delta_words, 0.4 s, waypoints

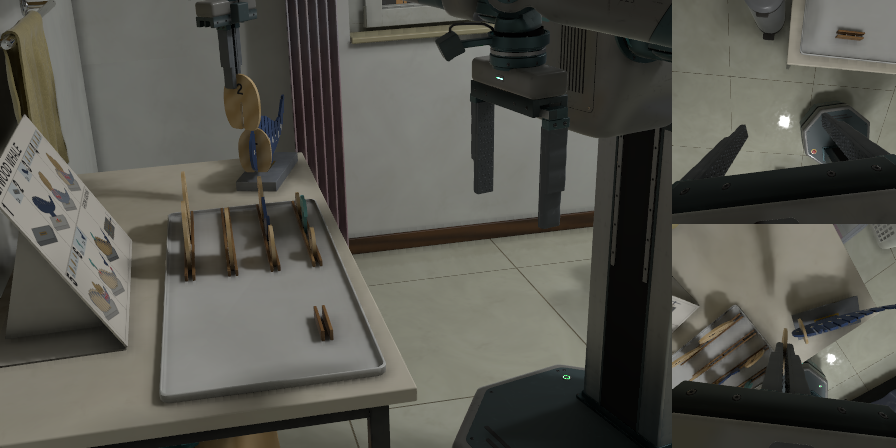R -227 364 1747, 0 100 0, 58 0 82, 5. L 199 368 995, 0 100 0, -39 0 92, 128. Base. Camera 1353, -2 36 93, 100 5 0

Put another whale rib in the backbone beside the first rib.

R right 11 up 13 away 69 tipaway 1 ccw 23 close 5 L right 0 B500500500
